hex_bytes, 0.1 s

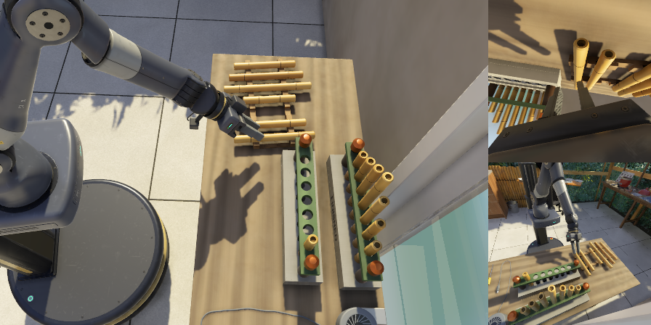R 55 827 505, 74 67 -8, -22 35 91, 30. Base. Camera 903, 3 89 45, 100 -3 0

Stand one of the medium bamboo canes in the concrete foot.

80E87B7FC7B87E28BEB92800800800
